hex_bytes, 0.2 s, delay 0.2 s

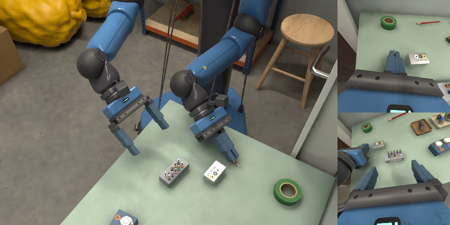R -61 660 479, 59 62 -53, -67 0 -74, 94. L 150 726 466, 54 50 -68, -78 0 -62, 3. Camera 744, -1 76 65, 100 2 0

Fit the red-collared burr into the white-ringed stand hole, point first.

8008008008008008000008158027F1800800800FFF
